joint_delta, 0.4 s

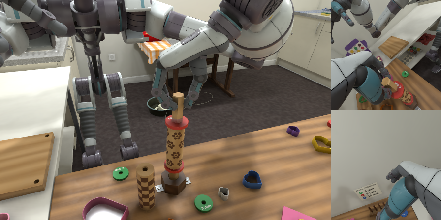R joints 90 35 -25 134 47 -102 101, 653 -80 466, 35 69 -63, 90 -43 4, 119, tips 21 -14 152, 30 130 154, 6 130 155. L joints 99 48 -48 104 112 -94 -47, 640 170 301, 1 -1 -100, 25 97 0, 18, tips 20 -38 152, 34 -81 155, 9 -72 152. Torso joints 410. Camera 1022 5 539, -80 28 -54, 32 95 1

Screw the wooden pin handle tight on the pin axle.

R500501502499501501499500 L500584484628319656914506t500503500i500496500m500496500 T499
